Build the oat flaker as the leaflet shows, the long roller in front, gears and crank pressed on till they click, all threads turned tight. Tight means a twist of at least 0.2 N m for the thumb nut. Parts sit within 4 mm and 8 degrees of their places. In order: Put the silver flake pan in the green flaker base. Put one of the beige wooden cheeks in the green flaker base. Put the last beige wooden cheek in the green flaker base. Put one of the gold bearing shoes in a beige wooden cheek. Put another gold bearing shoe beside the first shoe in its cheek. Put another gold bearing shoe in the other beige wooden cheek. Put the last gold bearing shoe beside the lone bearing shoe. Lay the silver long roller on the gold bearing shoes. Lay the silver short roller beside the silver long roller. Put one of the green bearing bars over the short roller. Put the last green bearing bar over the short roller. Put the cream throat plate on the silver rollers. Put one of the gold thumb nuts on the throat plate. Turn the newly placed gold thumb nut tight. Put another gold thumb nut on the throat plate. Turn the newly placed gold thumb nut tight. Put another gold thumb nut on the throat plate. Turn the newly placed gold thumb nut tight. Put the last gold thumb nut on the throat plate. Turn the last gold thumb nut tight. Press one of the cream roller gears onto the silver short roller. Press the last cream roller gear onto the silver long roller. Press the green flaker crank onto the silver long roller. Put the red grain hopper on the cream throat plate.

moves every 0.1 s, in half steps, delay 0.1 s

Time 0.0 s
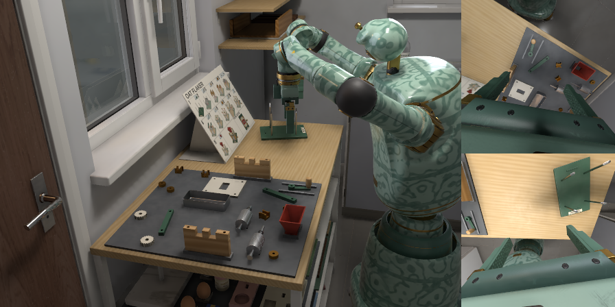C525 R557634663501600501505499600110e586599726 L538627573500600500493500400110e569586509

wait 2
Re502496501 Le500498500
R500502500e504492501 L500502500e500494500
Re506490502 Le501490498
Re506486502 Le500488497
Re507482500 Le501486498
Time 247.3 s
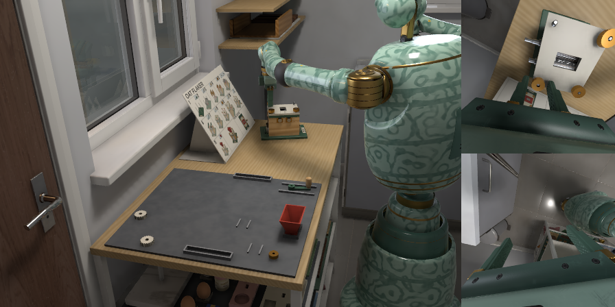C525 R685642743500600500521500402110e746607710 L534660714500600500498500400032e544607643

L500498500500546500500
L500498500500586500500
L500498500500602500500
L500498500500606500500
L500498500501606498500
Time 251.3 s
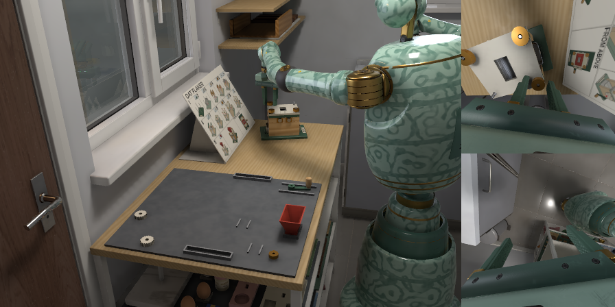C525 R685642743500600500521500402110e746607710 L534660714500600500410500544036e546612643

L500498500500392500500
L501498498500390500500
L501498498500392500500
L500498497500392500500
L500498500500392500500
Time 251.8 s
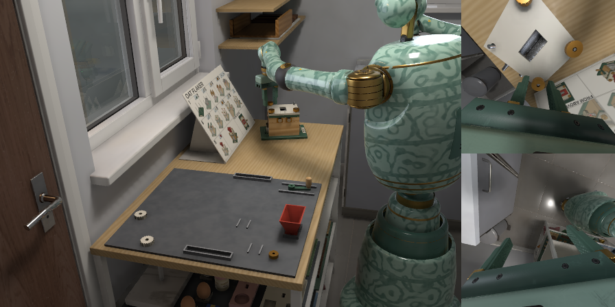C525 R685642743500600500521500402110e746607710 L534660714500600500416500445036e545611643

L500498500500390500500e497484500
L501498498499392502500
L501498498500398500500
L500498500500438500500
L498498499500478500500
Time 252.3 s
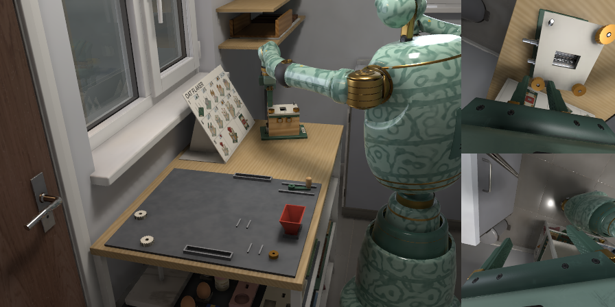C525 R685642743500600500521500402110e746607710 L534660714500600500508500400036e545607643

L501500498
L501500498500502500464
hold
hold
hold
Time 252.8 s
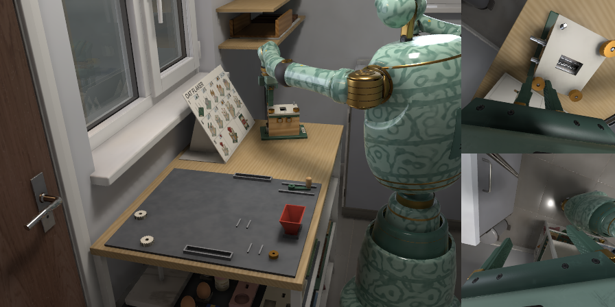C525 R685642743500600500521500402110e746607710 L534660714500600500512500401024e545607643

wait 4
L501498498
hold
hold
L501498498500546500500
L503498500500592500500
L504498498501606498500
L502498497501608498500
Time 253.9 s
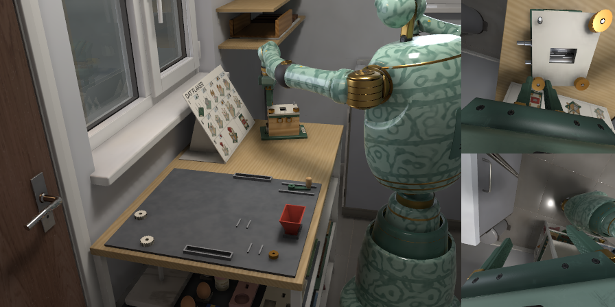C525 R685642743500600500521500402110e746607710 L534660714500600500468500405024e545608643

L502498497501610498500
L502498497500608500500
L502498497498610499500
L502498497498608499500
L502498497500608500500e500502503
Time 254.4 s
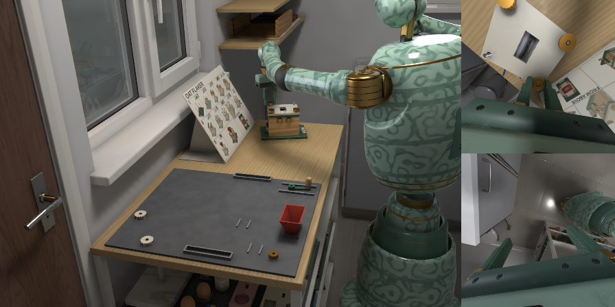C525 R685642743500600500521500402110e746607710 L534660714500600500401500490024e545612643

L502498497500610500500
L502498497498610499500
L502498497498610499500
L502498497500610497500
L502498497500608497500
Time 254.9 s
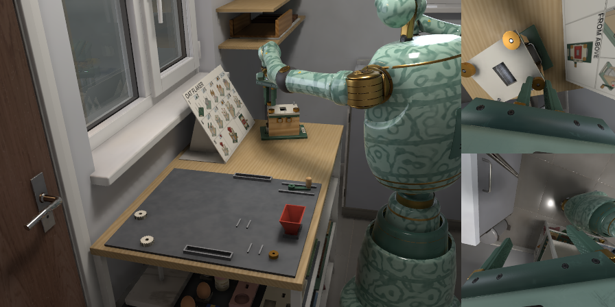C525 R685642743500600500521500402110e746607710 L534660714500600500434500575024e546613643

L502498497500608500500
L501498498500610500500
L501498498498608499500
L501498498500610500500
L501500498501610498500
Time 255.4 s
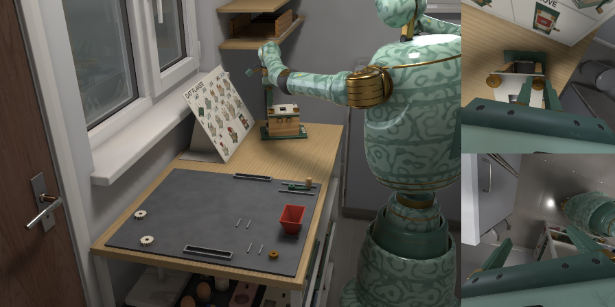C525 R685642743500600500521500402110e746607710 L534660714500600500530500595024e547616644

L501500498501610498500
L501500498500610500500
L501498498500602500513
L501498498500564500500
L501500498
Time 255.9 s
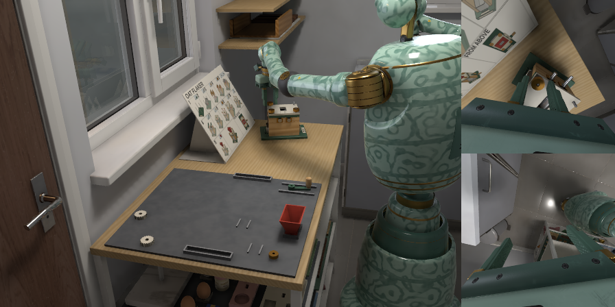C525 R685642743500600500521500402110e746607710 L534660714500600500596500528037e548618644

hold
L500500500500492500500
L500498500500454500500e496490499
L501498498500412500500
L500498497500394500500
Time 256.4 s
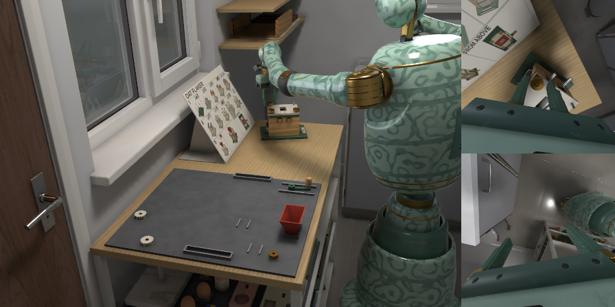C525 R685642743500600500521500402110e746607710 L534660714500600500589500547037e548617644

L500498500500390500500
L500498500500390500500
L501498498500392500500
L500500497500392500500
L500500500500392500500
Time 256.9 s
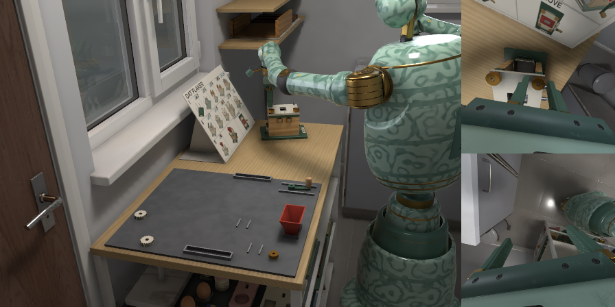C525 R685642743500600500521500402110e746607710 L534660714500600500504500600037e547616644

L500498500499390502500
L501498498499392502500e496486499
L501498498500392500500
L500498497500390500500
L498498499500392500500
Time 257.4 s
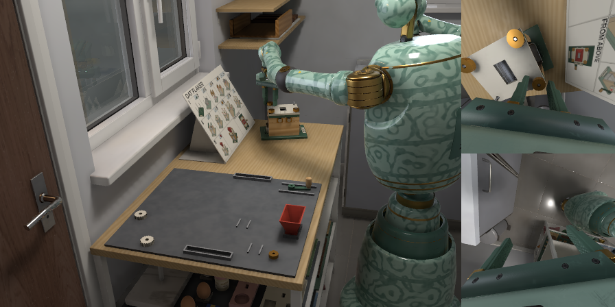C525 R685642743500600500521500402110e746607710 L534660714500600500416500554037e546613643

L500498500500392500500
L501500498500392500500
L500500497500392500500
L498498499500392500500
L500498500500392500500
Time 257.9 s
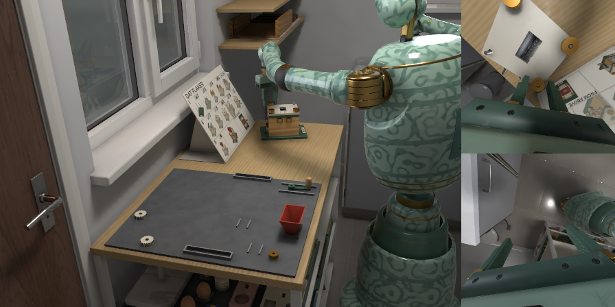C525 R685642743500600500521500402110e746607710 L534660714500600500411500455037e545612643

L503498500500390500500e498484499
L501498498500392500500
L500498497500390500500
L500500500500400500500
L500498500500438500500
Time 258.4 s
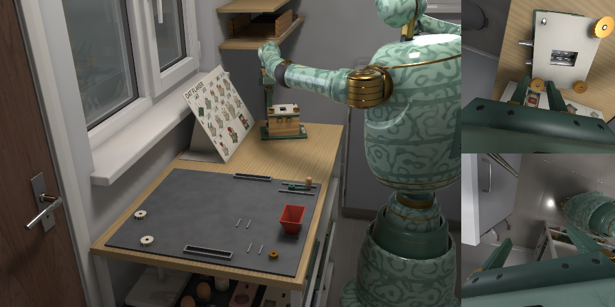C525 R685642743500600500521500402110e746607710 L534660714500600500503500400037e545608643

L501498498500478500500
hold
L500498500500502500464
hold
hold
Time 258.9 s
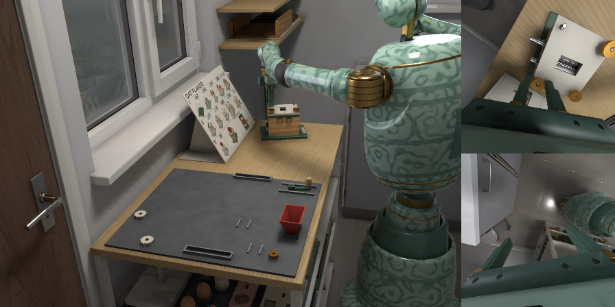C525 R685642743500600500521500402110e746607710 L534660714501600500512500401024e545608643

hold
L501498498500508500500
L501498498500546500500
L501500498500580500500
L501500498500560500500
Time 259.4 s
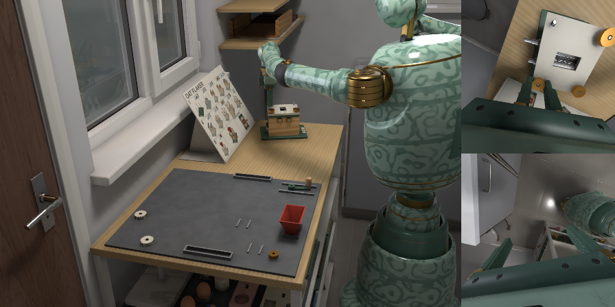C525 R685642743500600500521500402110e746607710 L534660714500600500488500401024e545608643

hold
hold
L501498498500500500500
L501500498500508500500
L501500498500546500500
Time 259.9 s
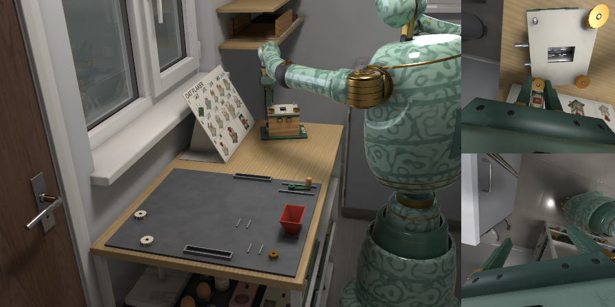C525 R685642743500600500521500402110e746607710 L534660714500600500470500405024e545609643

L501500498501588498500
L501500498501606498500
L501500498501608498500
L501500498500608500500
L501500498500610500500
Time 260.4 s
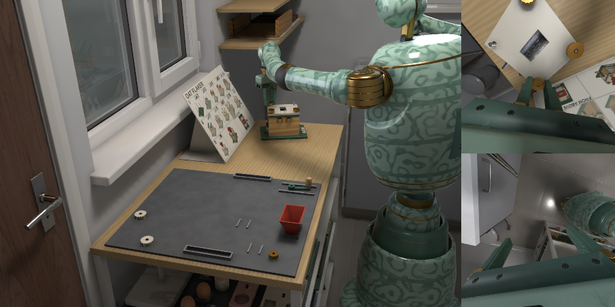C525 R685642743500600500521500402110e746607710 L534660714500600500408500461024e545611643

L501500498500608500500e498504499
L501500498500610500500
L501500498498608499500
L501500498498608499500
L502500497501608498500
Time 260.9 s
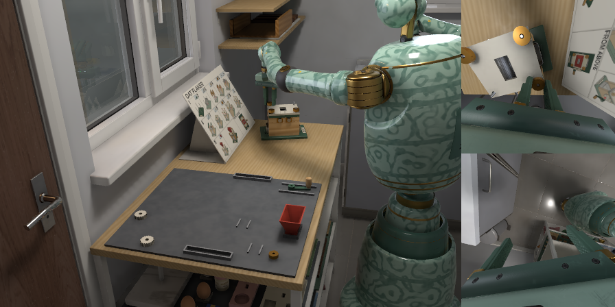C525 R685642743500600500521500402110e746607710 L534660714500600500426500568024e546613644

L502500497501608498500
L502500497498608499500
L502500497498608499500
L502500497498608499500
L502500497498610499500
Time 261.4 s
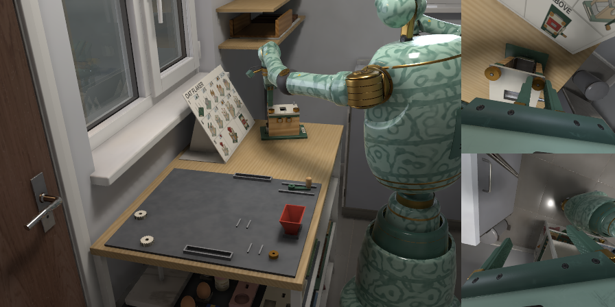C525 R685642743500600500521500402110e746607710 L534660714500600500510500599024e546616644

L502500497498610499500
L502500497500610497500
L502500497500610497500
L502500497500602500512
L501500498500562500500e498498499
